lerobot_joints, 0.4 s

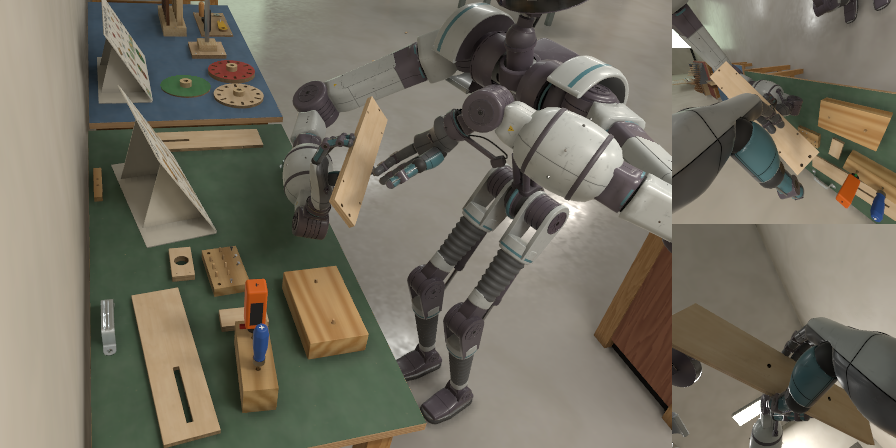R joints 74 34 -86 95 46 94 72, 532 -15 1139, -51 57 64, 54 -37 76, 74, tips 21 11 153, 30 105 155, 6 106 154. L joints 115 70 -78 135 93 -58 -80, 578 162 1198, 81 -12 -58, 44 77 46, 106, tips 21 5 153, 30 -121 154, 6 -121 155. Torso joints 487. Base. Camera 1322 1001 1888, -48 -64 -60, -85 51 13
{"right_j1.pos": 73.7, "right_j2.pos": 34.2, "right_j3.pos": -86.2, "right_j4.pos": 95.0, "right_j5.pos": 46.1, "right_j6.pos": 94.0, "right_j7.pos": 72.5, "right_grip.pos": 63, "right_thumb_x.pos": 20.6, "right_thumb_y.pos": 11.0, "right_thumb_z.pos": 153.3, "right_index_x.pos": 30.1, "right_index_y.pos": 105.5, "right_index_z.pos": 155.0, "right_middle_x.pos": 5.9, "right_middle_y.pos": 106.2, "right_middle_z.pos": 154.4, "left_j1.pos": 115.1, "left_j2.pos": 69.9, "left_j3.pos": -77.8, "left_j4.pos": 135.2, "left_j5.pos": 93.3, "left_j6.pos": -58.1, "left_j7.pos": -79.5, "left_grip.pos": 89, "left_thumb_x.pos": 21.4, "left_thumb_y.pos": 5.4, "left_thumb_z.pos": 153.3, "left_index_x.pos": 30.0, "left_index_y.pos": -120.8, "left_index_z.pos": 154.4, "left_middle_x.pos": 5.8, "left_middle_y.pos": -120.8, "left_middle_z.pos": 154.7, "t1.pos": 487.3, "forward.pos": 0.0, "left.pos": 0.0, "turn_left.pos": 0.0}

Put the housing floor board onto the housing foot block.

{"right_j1.pos": 73.7, "right_j2.pos": 34.2, "right_j3.pos": -86.2, "right_j4.pos": 95.1, "right_j5.pos": 46.1, "right_j6.pos": 93.9, "right_j7.pos": 72.4, "right_grip.pos": 50, "right_thumb_x.pos": 21.5, "right_thumb_y.pos": 35.1, "right_thumb_z.pos": 151.3, "right_index_x.pos": 29.9, "right_index_y.pos": 92.2, "right_index_z.pos": 154.5, "right_middle_x.pos": 5.9, "right_middle_y.pos": 98.6, "right_middle_z.pos": 153.4, "left_j1.pos": 116.7, "left_j2.pos": 66.7, "left_j3.pos": -78.3, "left_j4.pos": 134.4, "left_j5.pos": 98.6, "left_j6.pos": -63.5, "left_j7.pos": -95.3, "left_grip.pos": 89, "left_thumb_x.pos": 21.7, "left_thumb_y.pos": 4.9, "left_thumb_z.pos": 153.7, "left_index_x.pos": 30.0, "left_index_y.pos": -121.7, "left_index_z.pos": 154.3, "left_middle_x.pos": 5.7, "left_middle_y.pos": -120.8, "left_middle_z.pos": 154.7, "t1.pos": 487.6, "forward.pos": -0.1, "left.pos": 0.0, "turn_left.pos": 0.0}
